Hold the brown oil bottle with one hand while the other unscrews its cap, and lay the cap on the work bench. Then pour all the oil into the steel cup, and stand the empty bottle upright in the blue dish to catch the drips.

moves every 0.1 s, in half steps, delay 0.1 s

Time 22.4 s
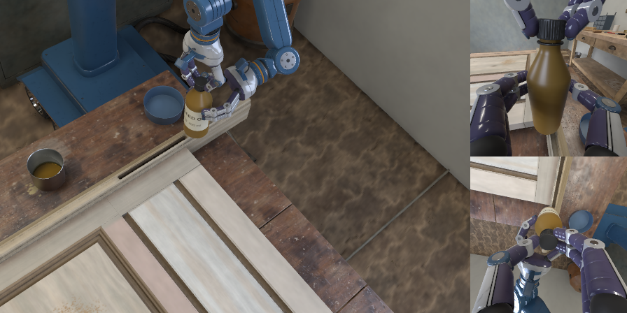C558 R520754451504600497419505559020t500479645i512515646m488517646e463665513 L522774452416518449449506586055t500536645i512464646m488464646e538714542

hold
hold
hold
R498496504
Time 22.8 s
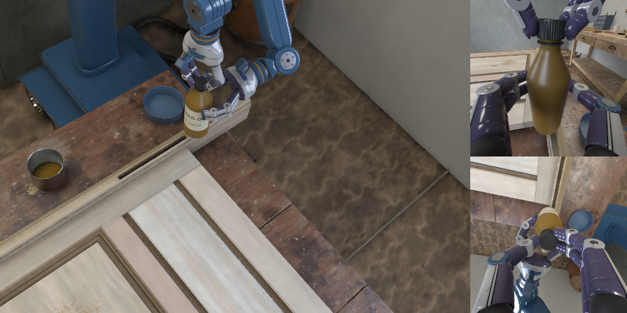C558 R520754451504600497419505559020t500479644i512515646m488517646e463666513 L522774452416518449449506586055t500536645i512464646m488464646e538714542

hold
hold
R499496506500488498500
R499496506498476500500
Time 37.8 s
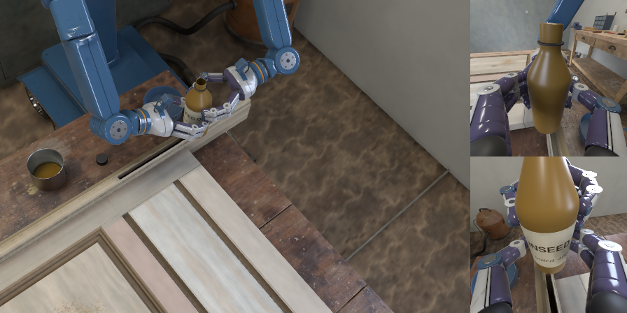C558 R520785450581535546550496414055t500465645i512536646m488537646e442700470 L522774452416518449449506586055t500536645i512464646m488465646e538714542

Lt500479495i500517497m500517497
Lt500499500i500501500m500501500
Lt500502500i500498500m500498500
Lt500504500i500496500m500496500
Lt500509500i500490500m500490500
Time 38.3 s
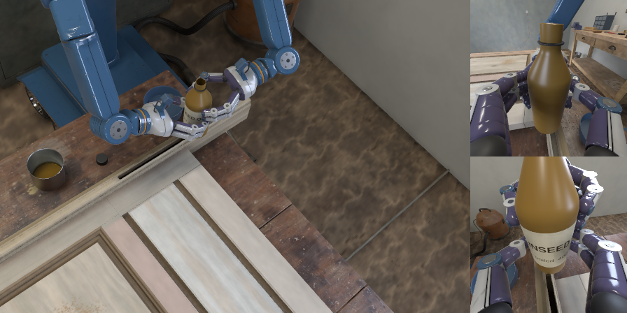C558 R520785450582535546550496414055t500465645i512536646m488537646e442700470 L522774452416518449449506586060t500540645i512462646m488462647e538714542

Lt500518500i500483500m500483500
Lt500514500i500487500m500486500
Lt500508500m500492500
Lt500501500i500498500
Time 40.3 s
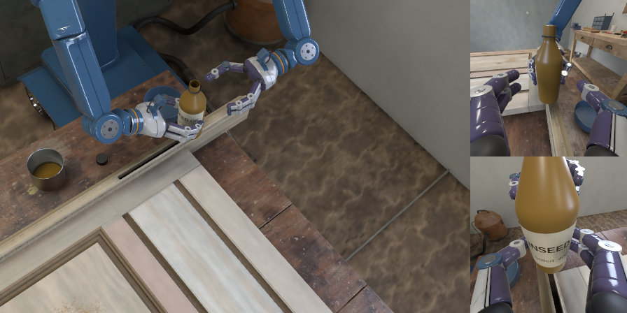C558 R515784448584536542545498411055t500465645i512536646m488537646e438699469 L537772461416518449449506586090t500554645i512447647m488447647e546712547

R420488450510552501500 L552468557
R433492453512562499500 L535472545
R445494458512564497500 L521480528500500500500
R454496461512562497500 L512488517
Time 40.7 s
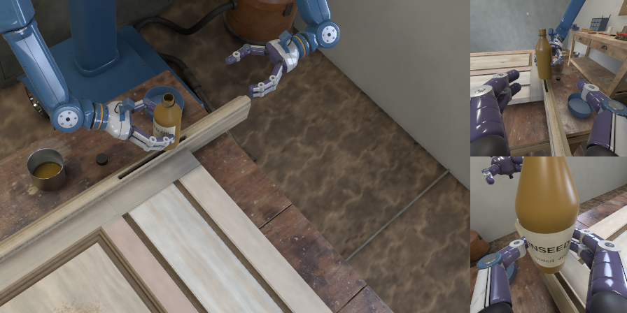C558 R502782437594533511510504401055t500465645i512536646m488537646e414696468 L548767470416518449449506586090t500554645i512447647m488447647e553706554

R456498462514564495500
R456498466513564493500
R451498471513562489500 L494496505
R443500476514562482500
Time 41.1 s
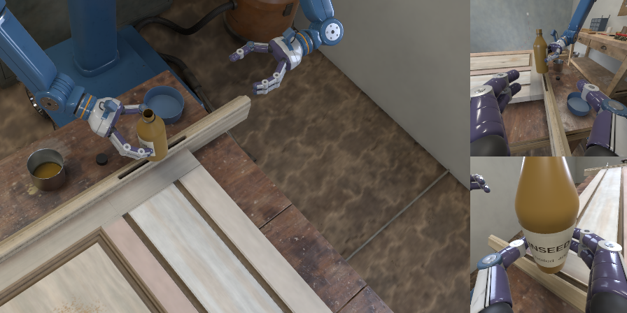C558 R494783429592529472467514407055t500465645i512536646m488537646e397699470 L550766471416518449449506586090t500554645i512447647m488447647e555706555

R431502479516564476500
R416506489515562468500
R400508501513558456500
R396508509511550451500
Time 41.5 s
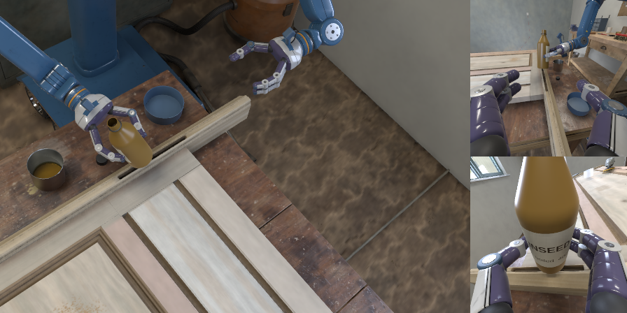C558 R481784424577518439437533430055t500465645i512536646m488537646e387706471 L550766471416518449449506586090t500554645i512447647m488447647e555705555

R407506514507538453500
R431504513504526463500
R451500511501516476500
R473496507501508488500
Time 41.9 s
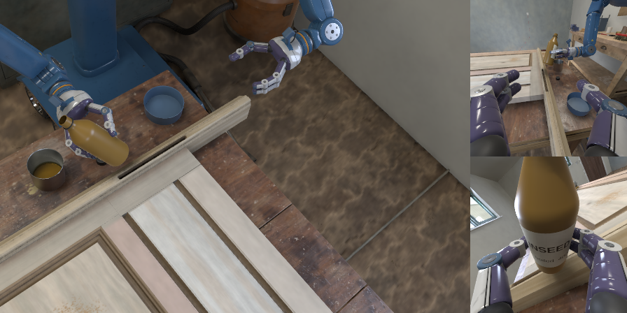C558 R465786426562501421434556449055t500465645i512536646m488537646e385715470 L550766471416518449449506586090t500554645i512447647m488447647e555705555

hold
R490492503500500498500
hold
hold
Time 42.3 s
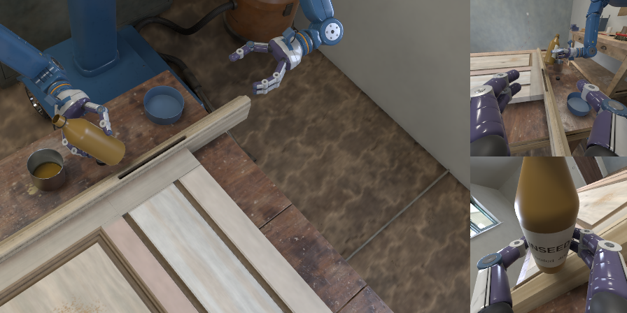C558 R464786426560498420436558450055t500465645i512536646m488537646e387716469 L550766471416518449449506586090t500554645i512447647m488447647e555705555

hold
R488502503501500494500
R489510507504498483500
R491522511511496471500
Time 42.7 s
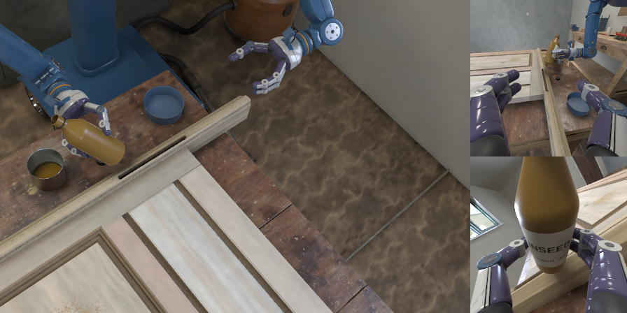C558 R463787427560496420439562451055t500465645i512536646m488537646e392716467 L549766471416518449449506586090t500554645i512447647m488447647e555705555

R492530515516494460500
R495532525527490453500
R498532534535484454500
R496538539540484460500
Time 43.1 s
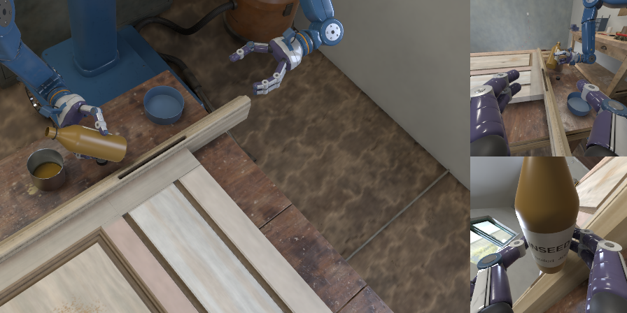C558 R463793430563491423461582458055t500465645i512536646m488537646e404720463 L550766471416518449449506586090t500554645i512447647m488447647e555705555

R492542535539484466500
R494532523533490472500
R497520512526494477500
R497506506518498482500
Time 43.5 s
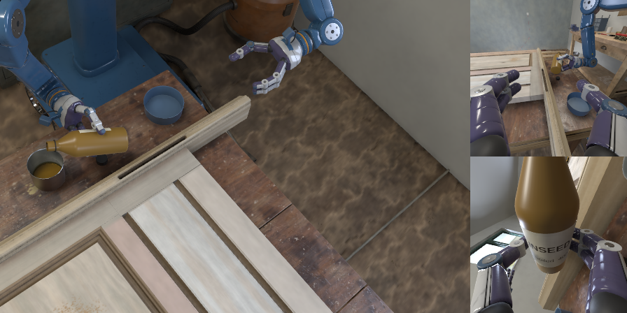C558 R463801436568494427486597479055t500465645i512536646m488537646e410726462 L550766471416518449449506586090t500554645i512447647m488447647e555705555

R496500504515500486500
R494498503513500489500
R494496503509500489500
R494496503509500489500
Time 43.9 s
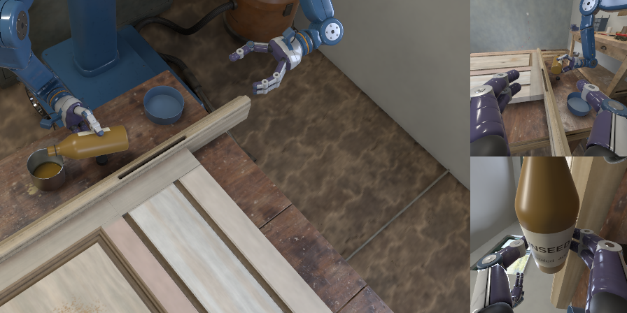C558 R463802436568494427496599489055t500465645i512536646m488537646e412727462 L550766471416518449449506586090t500554645i512447647m488447647e555705555

R496494502509500491500
R496492500509500491500
R494490501511500489500
R492490501511500489500
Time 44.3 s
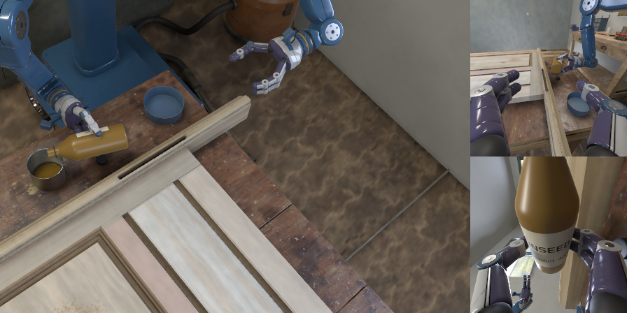C558 R463801436567494426505600496055t500465645i512536646m488537646e411727462 L550766471416518449449506586090t500554645i512447647m488447647e555705555

R492488501509500489500
R494488501509500489500
R494488501509498489500
R492488501507498489500
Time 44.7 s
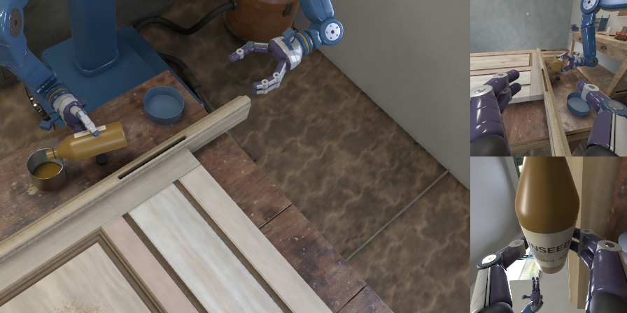C558 R462799436567493426513599503055t500465645i512536646m488537646e408726462 L550766471416518449449506586090t500554645i512447647m488447647e555705555

R490488501507500489500
R490486501507500489500
R492486501507500489500
R492486501505498487500
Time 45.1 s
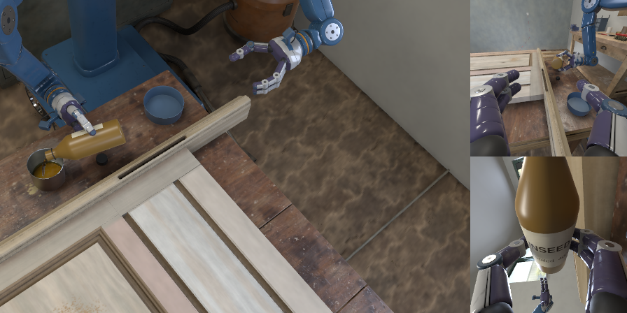C558 R461797436566492426520598508055t500465645i512536646m488537646e406725463 L550766471416518449449506586090t500554645i512447647m488447647e555705555

R490488499505498487500
R488488499505500487500
R488486499505500487500
R488484501507500487500
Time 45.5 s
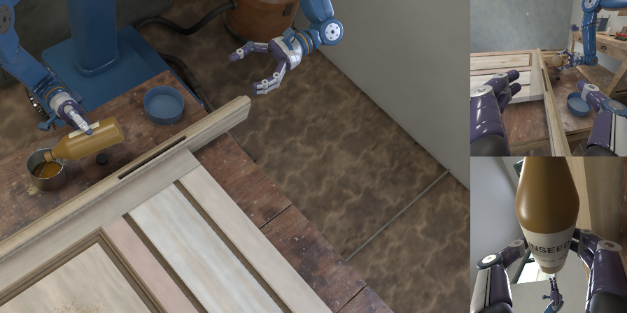C558 R460795435566488425530595511055t500465645i512536646m488537646e404725463 L550766471416518449449506586090t500554645i512447647m488447647e555705555

R486480499506500483500
R484478498508500479500
R481476496508500477500
R479474496510500477500
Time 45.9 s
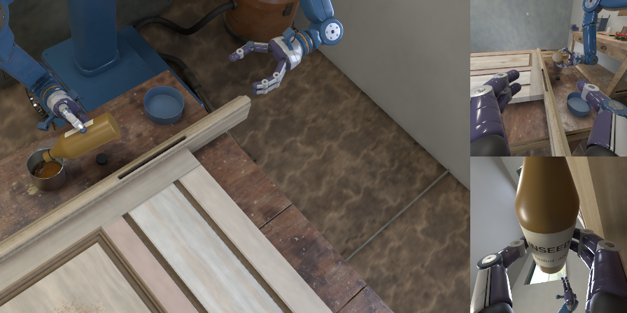C558 R458792434564484425542589516055t500465645i512536646m488537646e401725464 L550766471416518449449506586090t500554645i512447647m488447647e555705555

R477474494509500475500
R473474495511500473500
R473474495509500473500
R473476495509500475500
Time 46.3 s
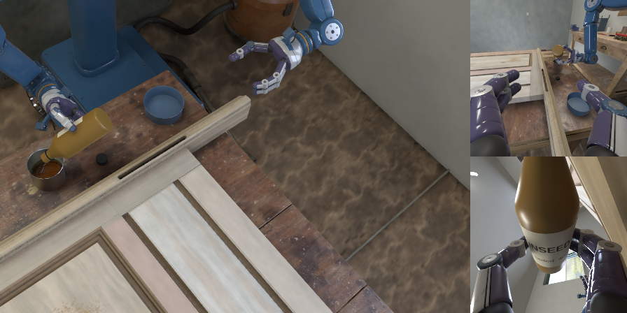C558 R454787433560478423558579522055t500465645i512536646m488537646e395724465 L550766471416518449449506586090t500554645i512447647m488447647e555706555

R473478495509500475500
R477482496506500481500
R484486498505500487500
R490490499
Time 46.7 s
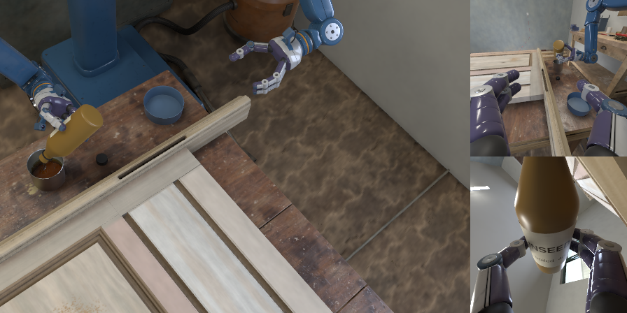C558 R450784432556473422569567526055t500465645i512536646m488537646e391724467 L550766471416518449449506586090t500554645i512447647m488447647e555706555

hold
hold
hold
hold
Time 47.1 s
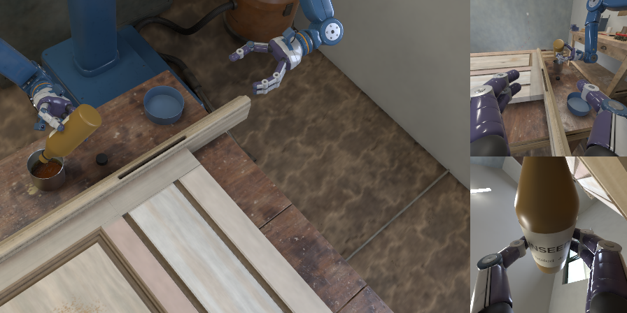C558 R450784432556472422570566526055t500465645i512536646m488537646e389724467 L550766471416518449449506586090t500554645i512447647m488447647e555705555

hold
hold
hold
hold
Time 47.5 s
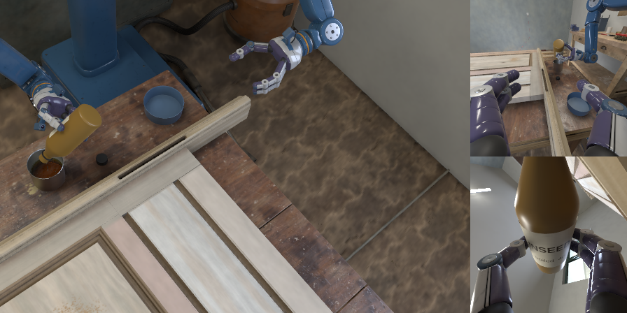C558 R450784432556472422570566526055t500465645i512536646m488537646e390724467 L550766471416518449449506586090t500554645i512447647m488447647e555705555

hold
hold
hold
hold
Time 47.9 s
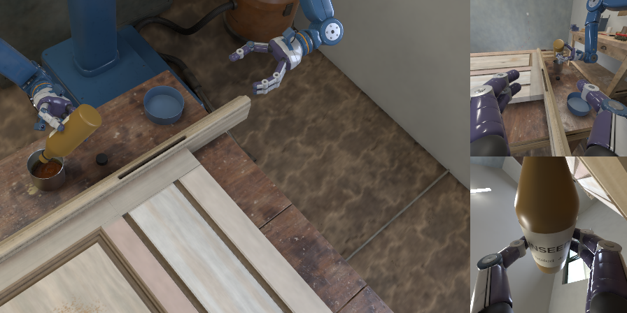C558 R450784432556472422570566526055t500465645i512536646m488537646e390724467 L550766471416518449449506586090t500554645i512447647m488447647e555705555

hold
hold
hold
hold
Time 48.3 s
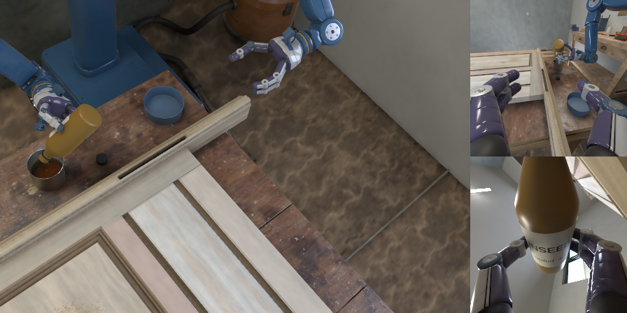C558 R450784432556472422570566526055t500465645i512536646m488537646e390724467 L550766471416518449449506586090t500554645i512447647m488447647e555705555

hold
hold
hold
hold
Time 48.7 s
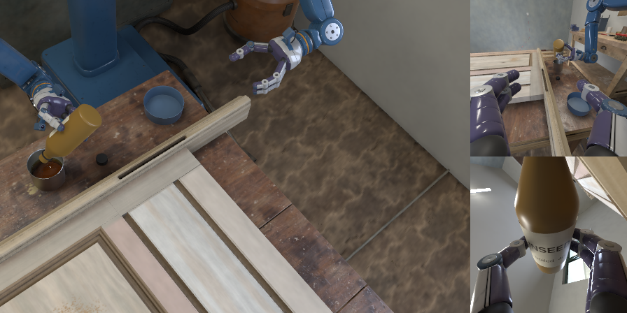C558 R450784432556472422570566526055t500465645i512536646m488537646e390724467 L550766471416518449449506586090t500554645i512447647m488447647e555705555

hold
hold
hold
hold
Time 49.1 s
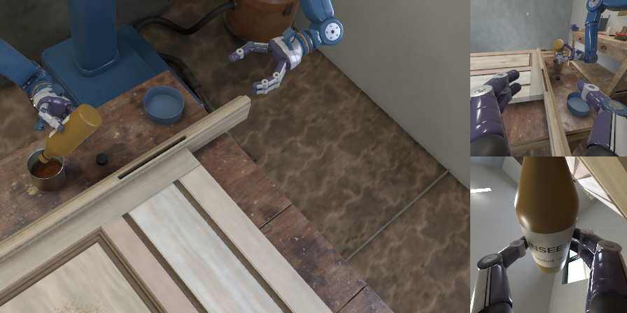C558 R450784432556472422570566526055t500465645i512536646m488537646e390724467 L550766471416518449449506586090t500554645i512447647m488447647e555705555

hold
hold
hold
hold
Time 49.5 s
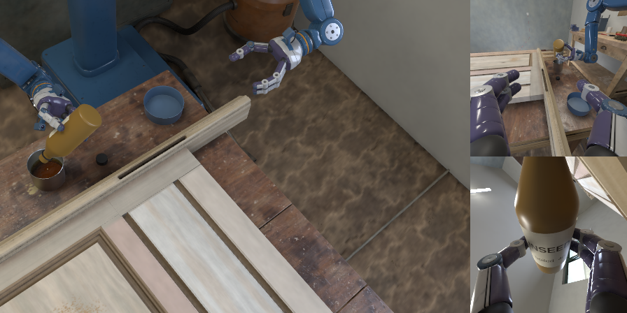C558 R450784432556472422570566526055t500465645i512536646m488537646e390724467 L550766471416518449449506586090t500554645i512447647m488447647e555705555

hold
hold
hold
hold
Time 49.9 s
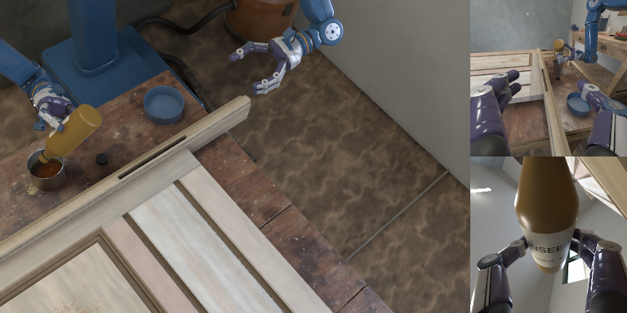C558 R450784432556472422570566526055t500465645i512536646m488537646e390724467 L550766471416518449449506586090t500554645i512447647m488447647e555705555

hold
hold
hold
hold
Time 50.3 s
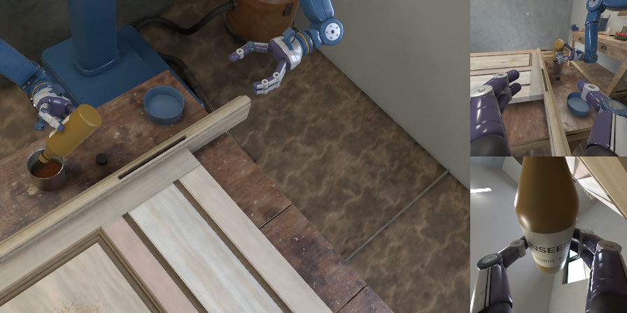C558 R450784432556472422570566526055t500465645i512536646m488537646e390724467 L550766471416518449449506586090t500554645i512447647m488447647e555705555

hold
hold
hold
hold
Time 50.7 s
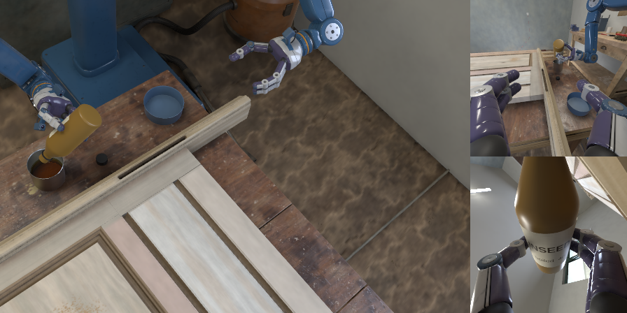C558 R450784432556472422570566526055t500465645i512536646m488537646e390724467 L550766471416518449449506586090t500554645i512447647m488447647e555705555

hold
hold
hold
hold
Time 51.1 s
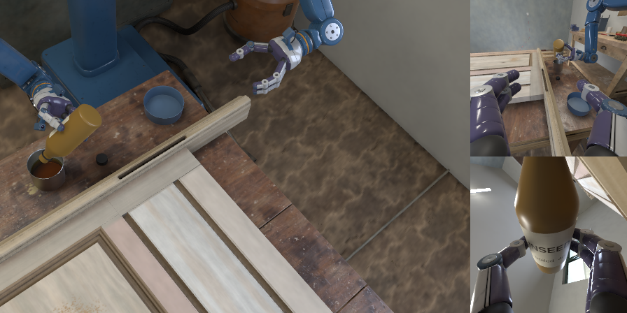C558 R450784432556472422570566526055t500465645i512536646m488537646e390724467 L550766471416518449449506586090t500554645i512447647m488447647e555705555

hold
hold
hold
hold
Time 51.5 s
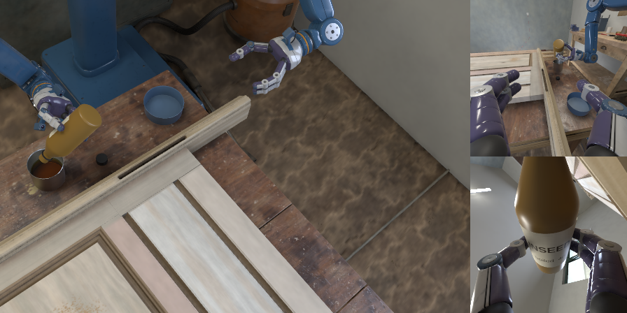C558 R450784432556472422570566526055t500465645i512536646m488537646e390724467 L550766471416518449449506586090t500554645i512447647m488447647e555705555

hold
hold
hold
hold
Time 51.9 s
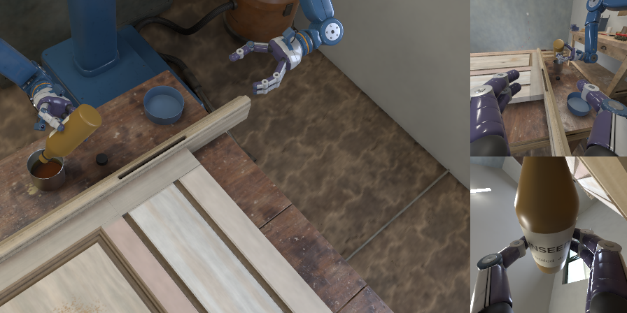C558 R450784432556472422570566526055t500465645i512536646m488537646e390724467 L550766471416518449449506586090t500554645i512447647m488447647e555705555

hold
hold
hold
hold
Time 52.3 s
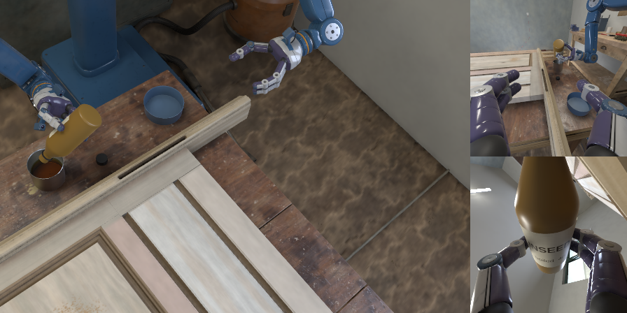C558 R450784432556472422570566526055t500465645i512536646m488537646e390724467 L550766471416518449449506586090t500554645i512447647m488447647e555705555

hold
R503502506497500510500
R513512509492500523500
R528528515483500546500
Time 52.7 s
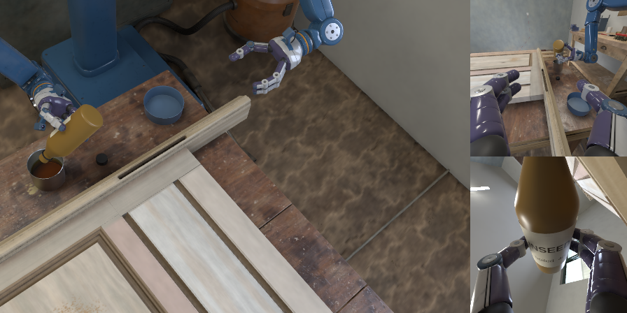C558 R451784432557474422567570525055t500465645i512536646m488537646e390724467 L550766471416518449449506586090t500554645i512447647m488447647e555705555

R540542518475500567500
R544552519464500582500
R543552522455498589500
R537536530449484584500
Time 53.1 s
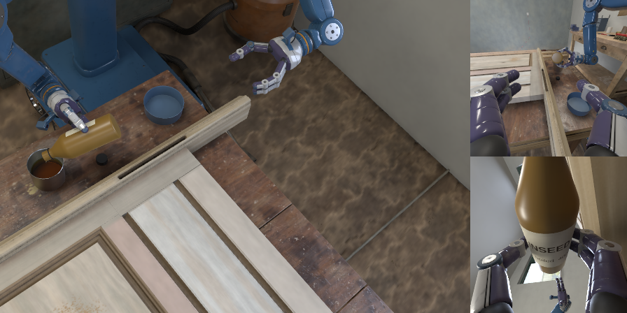C558 R460794435566488426526596508055t500465645i512536646m488537646e400724464 L550766471416518449449506586090t500554645i512447647m488447647e555705555

R532514539447466572500
R532496551454450557500
R535488561459436549500
R539482566460430540500
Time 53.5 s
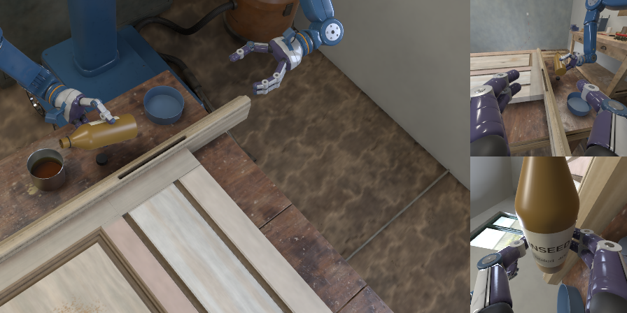C558 R469798444585501447482595473055t500465645i512536646m488537646e393723466 L550766471416518449449506586090t500554645i512447647m488447647e555706555

R539482566457428535500
R546482570451424533500
R548482571441422532500
R550482571432424527500
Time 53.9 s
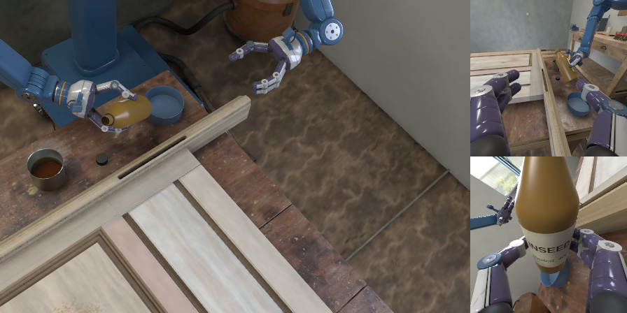C558 R481796459599514493485574434055t500465645i512536646m488537646e377720474 L550766471416518449449506586090t500554645i512447647m488447647e555706555

R548482569425428518500
R550484571420430508500
R547490565423436498500
R545500560437442493500
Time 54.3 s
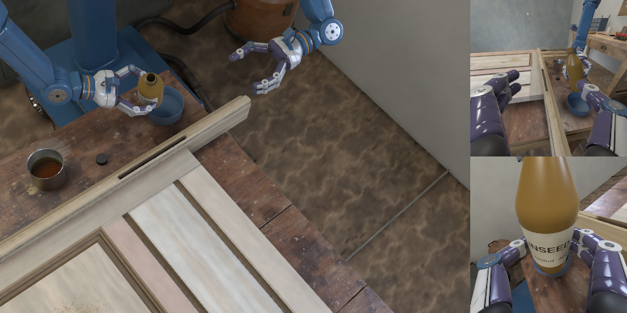C558 R492794473590532529520529406055t500465645i512536646m488537646e396706468 L550766471416518449449506586090t500554645i512447647m488447647e555705555

R535510549455452491500
R524516534475466493500
R512518521492480497500
R501512510
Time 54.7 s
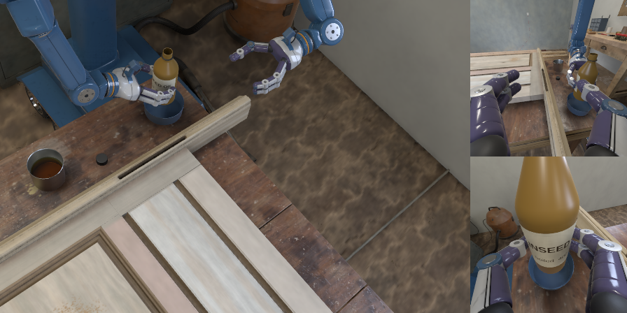C558 R500797483581537545549501413055t500465645i512536646m488537646e422698467 L550766471416518449449506586090t500554645i512447647m488447647e554705555

hold
hold
R496498500500500500500
R496498500
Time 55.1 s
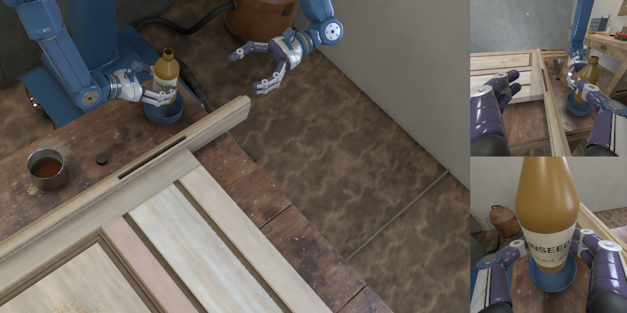C558 R500798483580537547551501414055t500465645i512536646m488537646e427699467 L550766471416518449449506586090t500554645i512447647m488447647e555705555

hold
hold
hold
hold
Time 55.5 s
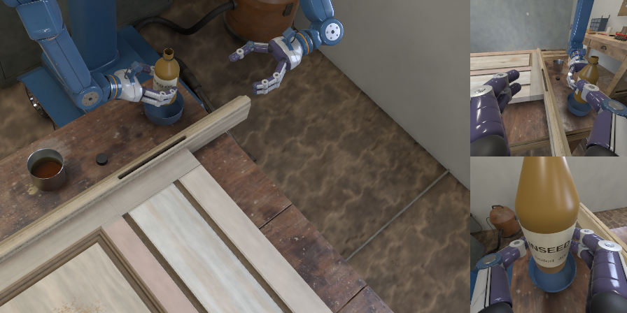C558 R500798483580537548551501414055t500465645i512536646m488537646e427699467 L550766471416518449449506586090t500554645i512447647m488447647e555705555

hold
hold
hold
hold
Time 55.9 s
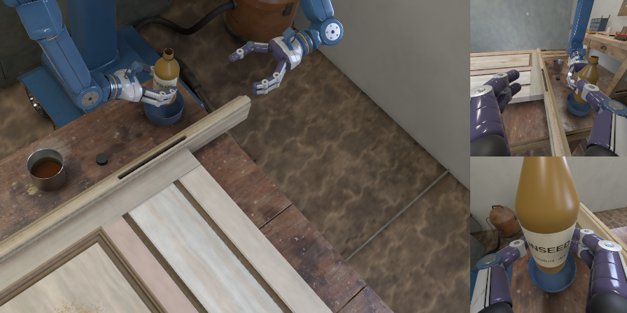C558 R500798483580537548551501414055t500465645i512536646m488537646e427699467 L550766471416518449449506586090t500554645i512447647m488447647e555705555

hold
hold
hold
hold
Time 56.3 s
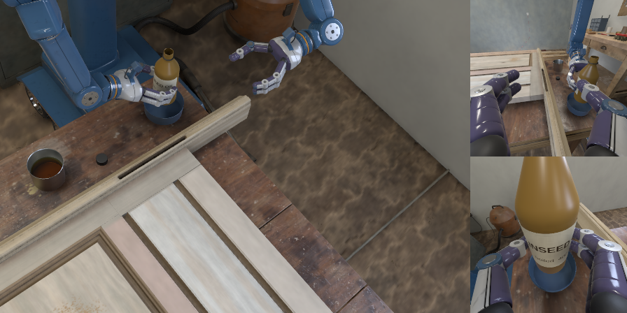C558 R500798483580537548551501414055t500465645i512536646m488537646e427699467 L550766471416518449449506586090t500554645i512447647m488447647e555705555

hold
hold
hold
hold
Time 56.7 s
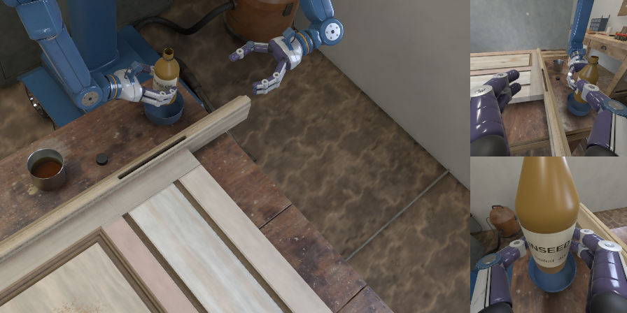C558 R500798483580537548551501414055t500465645i512536646m488537646e427699467 L550766471416518449449506586090t500554645i512447647m488447647e555705555

hold
hold
hold
R496512500
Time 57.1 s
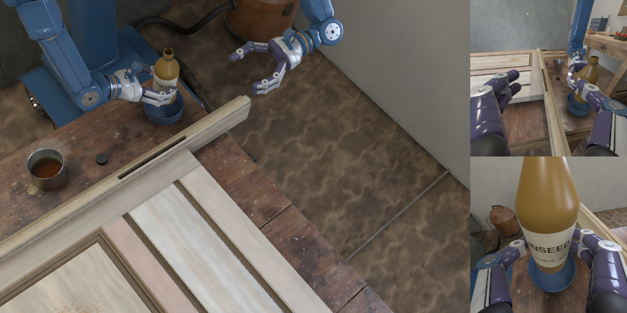C558 R500798483580537548551501414055t500465645i512536646m488537646e427699467 L550766471416518449449506586090t500554645i512447647m488447647e555705555

R496528500500500498500
R496544500
R496550500498500498500
R496544500498500498500
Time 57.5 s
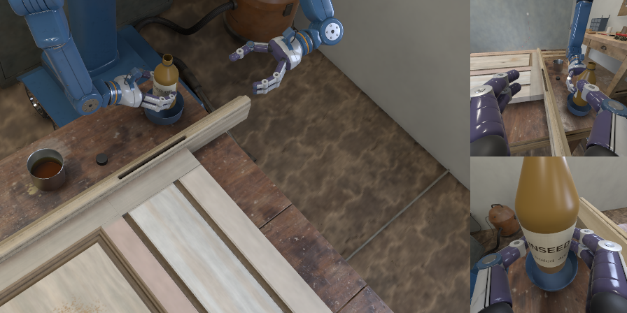C558 R500805483580536548551501414055t500465645i512536646m488537646e431704466 L550766471416518449449506586090t500554645i512447647m488447647e555705555

R496536500
R496524500
R496514500t500530491i500475495m500475495
Rt500511498i500491499m500491499
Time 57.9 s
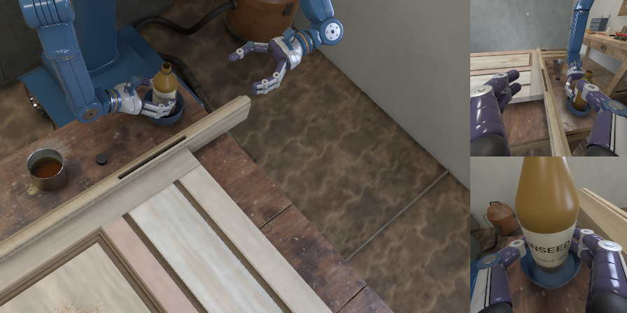C558 R500812483580536548551500414055t500465645i512536646m488537646e436711465 L550766471416518449449506586090t500554645i512447647m488447647e555705555

Rt500499500i500501500m500501500
R496498502t500497500i500503500m500503500
Rt500495500i500505500m500505500
Rt500486500i500513500m500513500
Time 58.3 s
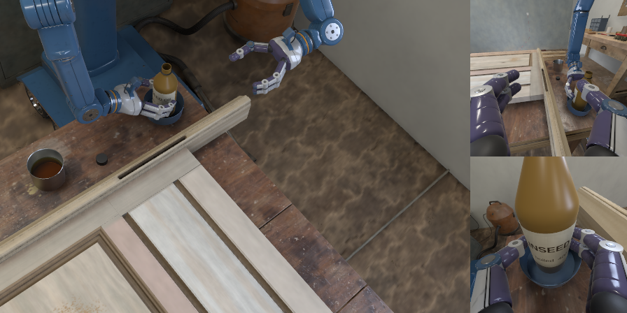C558 R500812483580536548551500414060t500462645i512539646m488539647e437711465 L550766471416518449449506586090t500554645i512447647m488447647e555705555

Ri500511500m500511500
Rt500491500i500507500m500506500
Rt500498500i500501500
hold
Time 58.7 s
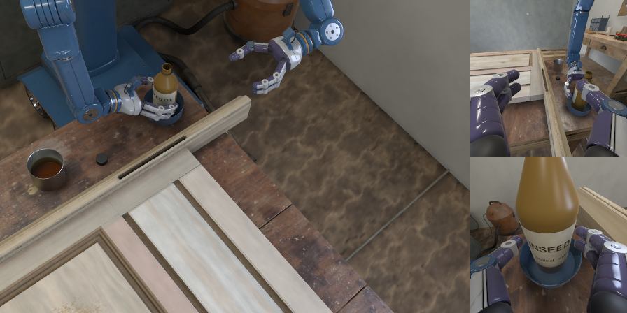C558 R500812483580536548551500414083t500450645i512549647m488550647e437711465 L550766471416518449449506586090t500554645i512447647m488447647e555705555

hold
hold
hold
hold
